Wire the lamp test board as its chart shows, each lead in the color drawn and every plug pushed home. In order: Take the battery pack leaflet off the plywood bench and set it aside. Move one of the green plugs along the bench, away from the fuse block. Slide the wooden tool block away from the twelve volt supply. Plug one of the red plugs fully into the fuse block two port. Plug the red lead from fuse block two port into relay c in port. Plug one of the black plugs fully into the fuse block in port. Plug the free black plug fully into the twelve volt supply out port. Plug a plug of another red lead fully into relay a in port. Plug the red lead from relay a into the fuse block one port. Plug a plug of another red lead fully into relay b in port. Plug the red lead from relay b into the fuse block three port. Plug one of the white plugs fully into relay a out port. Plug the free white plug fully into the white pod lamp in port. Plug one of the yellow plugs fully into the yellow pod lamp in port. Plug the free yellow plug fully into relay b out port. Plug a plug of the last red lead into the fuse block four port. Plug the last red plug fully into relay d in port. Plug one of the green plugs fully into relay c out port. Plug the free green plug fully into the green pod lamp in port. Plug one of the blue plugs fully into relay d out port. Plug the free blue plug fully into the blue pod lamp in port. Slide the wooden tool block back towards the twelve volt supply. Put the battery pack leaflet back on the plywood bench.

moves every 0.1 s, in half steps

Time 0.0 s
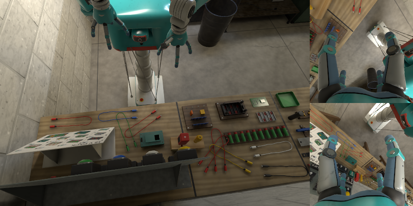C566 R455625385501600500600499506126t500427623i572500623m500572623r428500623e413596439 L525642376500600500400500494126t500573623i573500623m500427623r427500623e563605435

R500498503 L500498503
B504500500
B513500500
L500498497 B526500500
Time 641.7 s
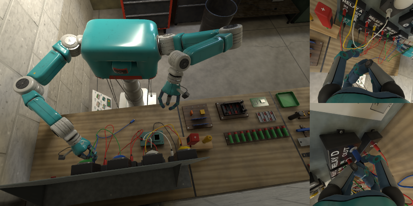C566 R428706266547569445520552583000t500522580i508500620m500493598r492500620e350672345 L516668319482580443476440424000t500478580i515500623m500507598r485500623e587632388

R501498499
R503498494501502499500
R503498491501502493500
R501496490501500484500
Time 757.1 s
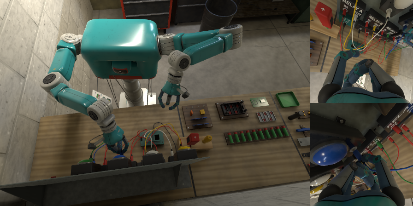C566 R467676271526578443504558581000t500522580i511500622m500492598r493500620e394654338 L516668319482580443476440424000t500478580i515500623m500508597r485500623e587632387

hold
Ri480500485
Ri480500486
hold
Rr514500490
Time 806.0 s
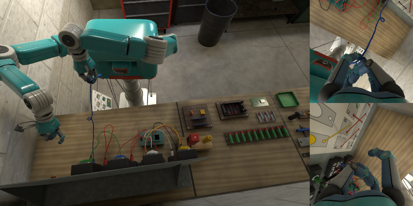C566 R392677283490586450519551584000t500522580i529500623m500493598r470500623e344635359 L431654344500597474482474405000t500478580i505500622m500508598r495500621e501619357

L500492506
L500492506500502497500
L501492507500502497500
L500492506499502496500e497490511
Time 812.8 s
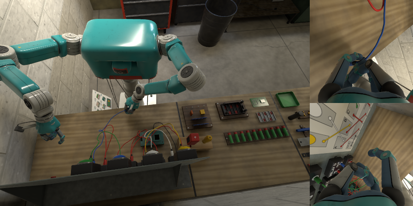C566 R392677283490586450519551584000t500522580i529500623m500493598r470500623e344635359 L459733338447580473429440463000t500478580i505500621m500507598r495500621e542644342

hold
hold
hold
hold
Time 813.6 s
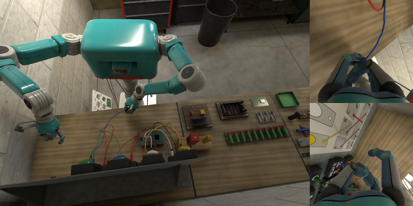C566 R392677283490586450519551584000t500522580i529500623m500493598r470500623e344635359 L459733338447580473429440463000t500478580i505500621m500507598r495500621e542645342

hold
hold
hold
L514504491500506500500
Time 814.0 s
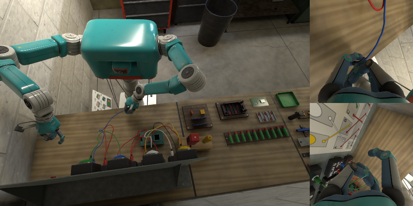C566 R392677283490586450519551584000t500522580i529500623m500492598r470500623e344635359 L459733338447580473429440463000t500478580i505500621m500508598r495500621e542645342

L525512483499510501500e541520504
L532518478499510501500e548532505
L529524478499510501500e541534504
L518530481500510500500e528538500
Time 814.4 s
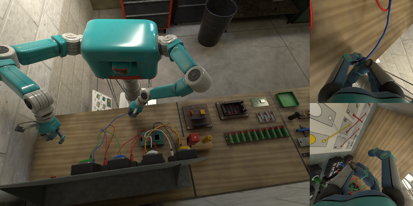C566 R392677283490586450519551584000t500522580i529500623m500492598r470500623e344635359 L464737334444580476427439468000t500478580i505500621m500507598r495500621e551649343

L505534486499510499500e514544494
L499532493500508500500
L494526497
L493522499500504500500
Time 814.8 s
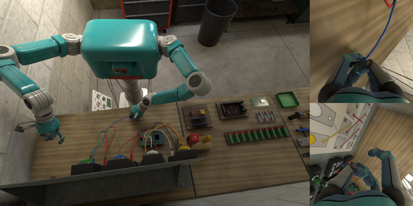C566 R392677283490586450519551584000t500522580i529500623m500493598r470500623e344635359 L465744332443580480425440472000t500478580i505500621m500507598r495500621e552657341

L493518499
L496510499
hold
hold
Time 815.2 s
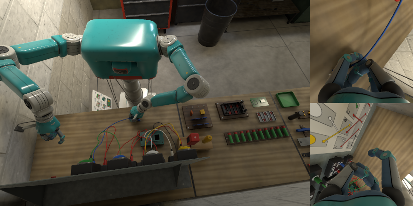C566 R392677283490586450519551584000t500522580i529500623m500492598r470500623e344635359 L464747331443580480425440474000t500478580i505500621m500508597r495500621e551660340

hold
hold
Li503500501m500508496r497500501
Li509500500m500509489r491500500
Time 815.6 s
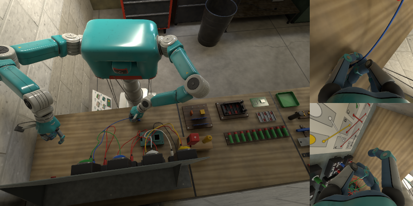C566 R392677283490586450519551584000t500522580i529500623m500493598r470500623e344635359 L464747331443580480425440474000t500478580i506500622m500507599r494500621e551660340

Li509500500r491500500
Li509500500m500510487r491500500
Li512500501r488500501
Li513500502r487500502
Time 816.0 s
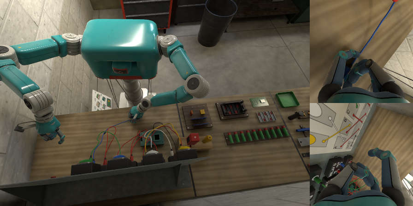C566 R392677283490586450519551584000t500522580i529500623m500492598r470500623e344635359 L464747331443580480425440474000t500478580i516500622m500508598r484500622e551660340

Li514500502r486500502
hold
hold
hold
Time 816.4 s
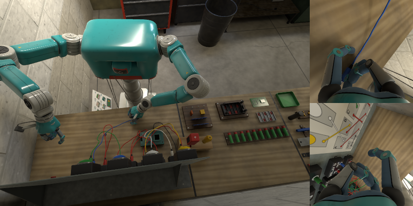C566 R392677283490586450519551584000t500522580i529500623m500492597r470500623e344635359 L464747331443580480425440474000t500478580i528500623m500508598r472500623e551660340

Lr499500500
hold
hold
hold
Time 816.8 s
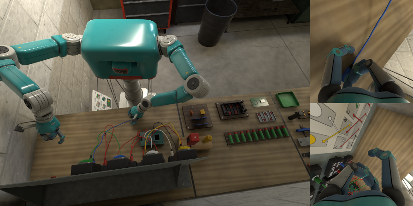C566 R392677283490586450519551584000t500522580i529500623m500493598r470500623e344635359 L464747331443580480425440474000t500478580i530500624m500508599r470500623e551660340

hold
Ri490500501r511500501
hold
Ri490500501r512500500
Ri491500499r509500499
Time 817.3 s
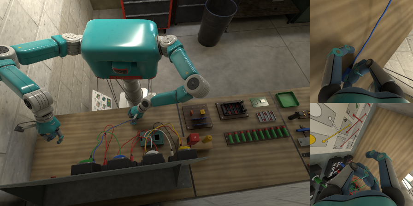C566 R392677283490586450519551584000t500522580i521500624m500492598r480500624e344635359 L464747331443580480425440474000t500478580i530500624m500508598r470500623e551660340

Ri494500499
Rr503500499
hold
hold
hold
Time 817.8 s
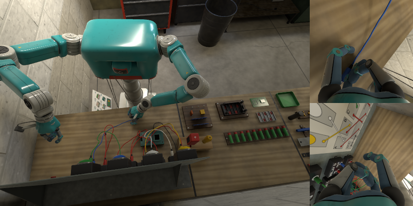C566 R392677283490586450519551584000t500522580i515500623m500493598r485500623e344635359 L464747331443580480425440474000t500478580i530500624m500508598r470500623e551660340

R513498524499498501500 L500472503
R527500546499496501500 L501444501
R543502570500492500500 L503418500497498500500e495416520
R552504584500490500500 L507406499499494499500
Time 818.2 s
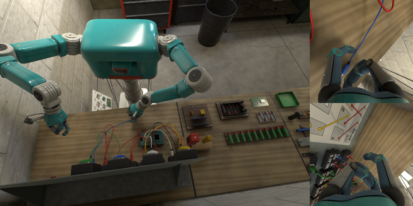C566 R399678294491586449515552584000t500522580i515500623m500492598r485500623e343634361 L464734331443580479425439473000t500478580i530500624m500508598r470500623e551649343

R559508591500486500500 L515402493500482500500
R559514588500480500500 L524406487500472500500e518418548
R558520579500472500500 L531408480500466500500e516424552
R552524564499466499500 L532412478500462500500e518430554
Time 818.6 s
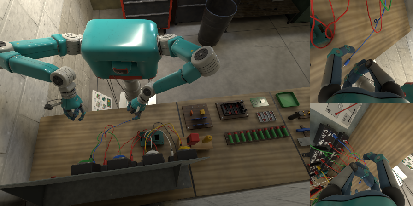C566 R411682311500585447500553585000t500522580i515500623m500493598r485500623e343632362 L470715327449579468433439458000t500478580i530500624m500508599r470500623e554631353

R543526548499462499500 L532416478500462500500
R539528535499462499500 L535420476500462500500
R534528531500462500500 L538420473501462499500
R533528529500462500500 L538420470501462499500e509454554
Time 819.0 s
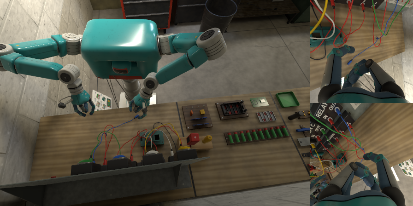C566 R419688318513584448480553582000t500522580i515500623m500492598r485500623e342634361 L477700322458580456445440442000t500478580i530500624m500508598r470500623e558619364

R533528529499462499500 L538422470499462499500e508462549
R533528529499462499500 L539422468499462499500e509472542
R534528528499462499500 L542424466500462500500e509478537
R534526528499462499500 L542428463500462500500e505480530
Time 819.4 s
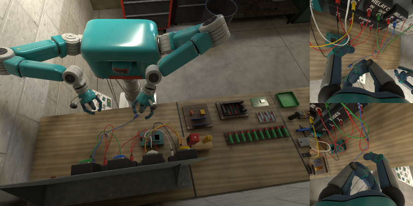C566 R428695325530584454456555571000t500522580i515500623m500492598r485500623e341638359 L487682314474580446466440428000t500478580i530500624m500508598r470500623e560612374

R531526525499462499500 L543436458499462499500
R530528524499462499500 L545444451499464499500
R527528518499462499500 L545456449500466500500
R524528515499462499500e500518492 L542468451500470500500
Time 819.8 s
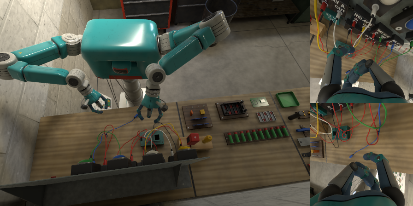C566 R434701329542583463438556555000t500522580i515500623m500493598r485500623e341643357 L497671304489580441486440421000t500478580i530500624m500508598r470500623e559610376

R523528511500464500500 L531478463499478499500
R520526508500464500500 L520484480499486499500
R518526507500462497500 L510490490500492500500
R518528507500462497500
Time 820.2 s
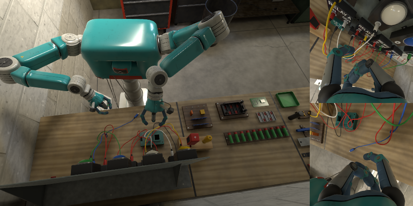C566 R439708331551582476426557536000t500522580i515500623m500492598r485500623e341648355 L501669299495580440493440420000t500478580i530500624m500508598r470500623e558610376

R518528507500462497500
R518528507499462499500
R518528507499462499500
R520528505500462497500
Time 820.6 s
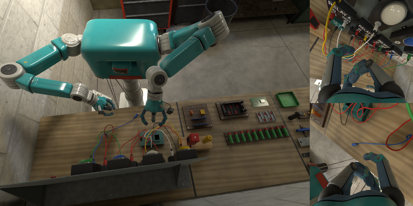C566 R443714333557582491419558514000t500522580i515500623m500493598r485500623e343655351 L500669299495580440493440421000t500478580i530500624m500508599r470500623e558610376

R520526505500462497500
R520526505499462499500
R518526507499462499500
R523528505499462499500
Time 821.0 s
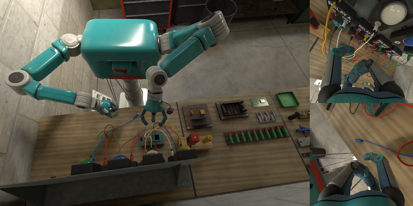C566 R447721334558581507420559491000t500522580i515500623m500492598r485500623e346663347 L500669299495580440493440421000t500478580i530500624m500508598r470500623e558610376

R534532500499462499500
R548536491499464499500
R566542481500470500500
R575550475500478500500
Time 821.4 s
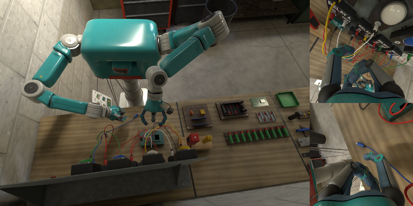C566 R459730331555580522425559472000t500522580i515500623m500492598r485500623e358673341 L500669299495580440493440421000t500478580i530500624m500508598r470500623e558610376

R563558487499486499500e576544479
R544564501e552538489
R526550505
R514532505
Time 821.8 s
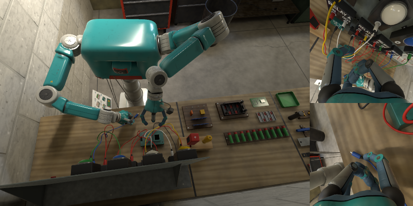C566 R468742330555580524426560468000t500522580i515500623m500493598r485500623e370682338 L500669299495580440493440421000t500478580i530500624m500508598r470500623e558610376

R506514503
R501506504500500500500
hold
hold
hold
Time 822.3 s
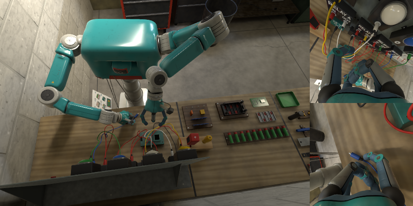C566 R468743331555580524426560469000t500522580i515500623m500492597r485500623e371683338 L500669299495580440493440421000t500478580i530500624m500508598r470500623e558610376

hold
hold
hold
R500498500500492500500
R501498501500484500500
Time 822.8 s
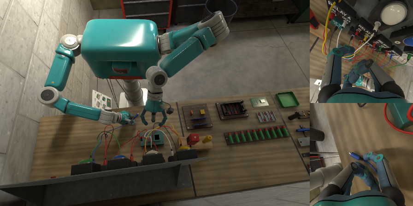C566 R468743331554580525427560467000t500522580i515500623m500493598r485500623e372683338 L500669299495580440493440421000t500478580i530500624m500508598r470500623e558610376

R501496501500478500500
R500496503500474500500
R501496504501472499500
R501496504501472499500
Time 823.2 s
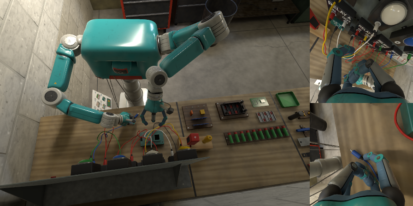C566 R468743331550580533433560456000t500522580i515500623m500492598r485500623e375686338 L500669299495580440493440421000t500478580i530500624m500508598r470500623e558610376

R500498503500472500500
R501498501500472500500
R501496501500474500500
R500496503500476500500
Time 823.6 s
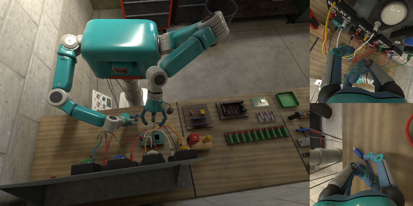C566 R468743331542580543444561443000t500522580i515500623m500493598r485500623e381687338 L500669299495580440493440421000t500478580i530500624m500508599r470500623e558610376

R500498503500482500500
R500498503500490500500
R500496500499494501500
hold
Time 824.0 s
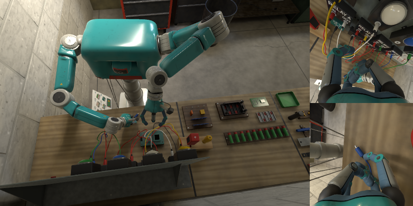C566 R468743332537580548451560437000t500522580i515500623m500492598r485500623e384687338 L500669299495580440493440421000t500478580i530500624m500508598r470500623e558610376

hold
R500498503
hold
hold
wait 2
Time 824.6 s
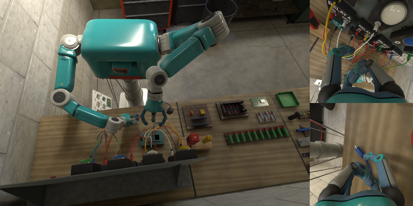C566 R468743332536580548451560437000t500522580i515500623m500493598r485500623e384687338 L500669299495580440493440421000t500478580i530500624m500508599r470500623e558610376

R500500503
R503502506
R506504508
R506504508
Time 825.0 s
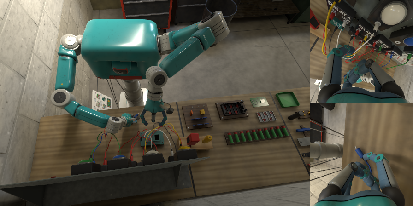C566 R469744333536580548451560437000t500522580i515500623m500492598r485500623e385688338 L500669299495580440493440421000t500478580i530500624m500508598r470500623e558610376

R504504507501498499500
R504504507
R504504507
R504506507
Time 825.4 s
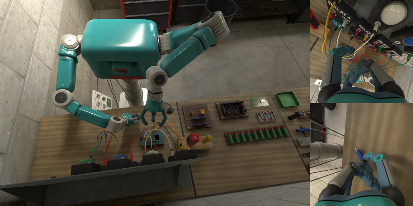C566 R470745334536579549452561437000t500522580i515500623m500492598r485500623e386689338 L500669299495580440493440421000t500478580i530500624m500508598r470500623e558610376

R506506508
R504504507
R504504507499498499500
R504506507
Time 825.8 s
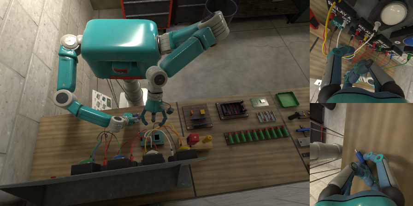C566 R471747335536579549453561436000t500522580i515500623m500493598r485500623e386690338 L500669299495580440493440421000t500478580i530500624m500508598r470500623e558610376

R503506506
R500506503
R500508503
R501508501
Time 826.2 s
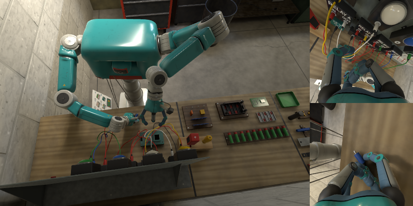C566 R471749335537579549453561436000t500522580i515500623m500492598r485500623e387691338 L500669299495580440493440421000t500478580i530500624m500508598r470500623e558610376

R499496501
R499496501i500500501r500500501
hold
hold
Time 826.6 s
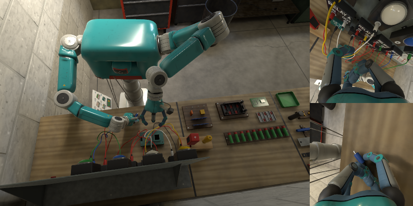C566 R471748335536579549453561436000t500522580i515500623m500493598r485500623e387691338 L500669299495580440493440421000t500478580i530500624m500508599r470500623e558610376

hold
hold
Ri492500500r515500494
Ri484500493r517500492
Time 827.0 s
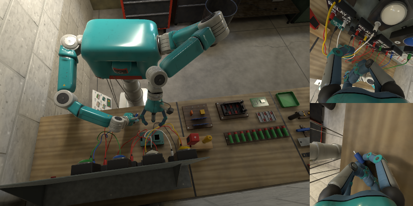C566 R471748335537579548453561436000t500522580i513500624m500492598r490500622e387691338 L500669299495580440493440421000t500478580i530500624m500508598r470500623e558610376

Rr514500493
R500500503r510500495
hold
Ri486501492
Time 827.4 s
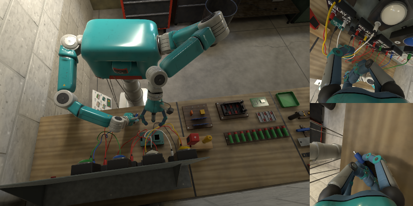C566 R471748335537579548453561436000t500522580i512500624m500492598r490500622e387691338 L500669299495580440493440421000t500478580i530500624m500508598r470500623e558610376

Ri487501493
Ri487501493r511500494
Ri487501493
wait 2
R497476506500504500500
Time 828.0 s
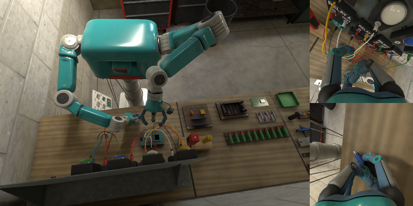C566 R471748336537579548453561436000t500522580i512500624m500492598r490500622e387691338 L500669299495580440493440421000t500478580i530500624m500508598r470500623e558610376

R494454509501510501500
R490450507501520501500
R486464509501530501500
R485478507503534503500
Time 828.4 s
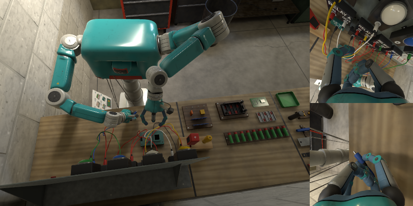C566 R469740337544579542442561446000t500522580i512500624m500492598r490500622e379686338 L500669299495580440493440421000t500478580i530500624m500508598r470500623e558610376

R484486504504536501500
R486490503504536501500
R487490504504534501500
R487490504501534501500
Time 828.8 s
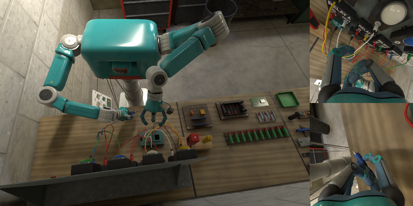C566 R466738337552579532429561465000t500522580i512500624m500493598r490500622e370683338 L500669299495580440493440421000t500478580i530500624m500508598r470500623e558610376

R487490504501534501500
R486490503504534501500
R486492503504536501500
R486492503503536503500e476462505
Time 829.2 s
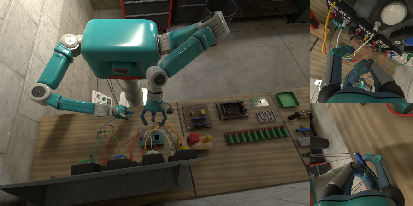C566 R463737337558579520422561486000t500522580i512500624m500492598r490500622e363678340 L500669299495580440493440421000t500478580i530500624m500508598r470500623e558610376

R487490504503536503500
R487490504503536503500
R487490504501534501500
R487490504503534500500
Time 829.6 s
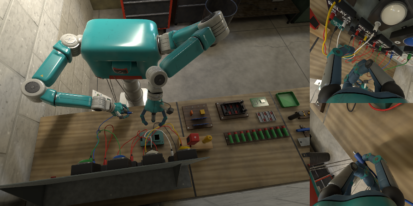C566 R460735337560580505420560507000t500522580i512500624m500493598r490500622e360670340 L500669299495580440493440421000t500478580i530500624m500508599r470500623e558610376

R487492504504536501500
R489488503504536501500
R489486503504536501500
R492484503504536501500e492498503
